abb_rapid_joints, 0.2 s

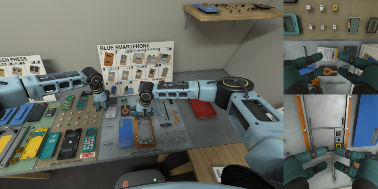R joints 77 28 -102 94 80 -66 -21, 448 -49 17, 0 14 -99, 2 99 14, 16, tips 19 -16 109, 19 16 109, -19 15 109, -19 -16 109. L joints 94 34 -112 88 -86 70 52, 512 157 74, 0 0 -100, 100 -1 0, 31, tips 19 23 109, 19 -24 109, -19 -24 109, -19 24 109. Torso joints 688. Base. Head -8 50. Camera 130 -10 600, 64 -8 -77, -13 -99 0
T_ROB_R: MoveAbsJ [76.9,28.0,-101.6,94.1,79.6,-66.1,-20.6], vmax, fine, tool0;
T_ROB_R: g_MoveTo 15.7;
T_ROB_R: Set_thumb [18.6,-15.7,108.9];
T_ROB_R: Set_index [18.6,16.2,108.6];
T_ROB_R: Set_middle [-18.6,15.3,108.6];
T_ROB_R: Set_ring [-18.6,-15.5,108.8];
T_ROB_L: MoveAbsJ [93.6,33.9,-112.1,87.8,-86.2,69.9,52.1], vmax, fine, tool0;
T_ROB_L: g_MoveTo 30.7;
T_ROB_L: Set_thumb [18.6,23.2,109.0];
T_ROB_L: Set_index [18.6,-23.7,109.1];
T_ROB_L: Set_middle [-18.6,-23.7,108.9];
T_ROB_L: Set_ring [-18.6,23.5,108.7];
Set_torso [687.5];
Set_base [0.0,0.0,0.0];
Set_head [-7.5,50.0];

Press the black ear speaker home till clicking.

T_ROB_R: MoveAbsJ [78.9,29.9,-102.2,99.5,79.4,-66.8,-17.1], vmax, fine, tool0;
T_ROB_R: g_MoveTo 16.9;
T_ROB_R: Set_thumb [18.6,-16.5,109.9];
T_ROB_R: Set_index [18.6,16.9,108.7];
T_ROB_R: Set_middle [-18.6,15.4,108.5];
T_ROB_R: Set_ring [-18.6,-15.4,108.7];
T_ROB_L: MoveAbsJ [93.7,34.0,-112.1,88.0,-86.2,69.9,52.2], vmax, fine, tool0;
T_ROB_L: g_MoveTo 30.6;
T_ROB_L: Set_thumb [18.6,23.3,109.0];
T_ROB_L: Set_index [18.6,-23.7,109.0];
T_ROB_L: Set_middle [-18.6,-23.8,108.8];
T_ROB_L: Set_ring [-18.6,23.6,108.6];
Set_base [0.1,0.0,0.0];
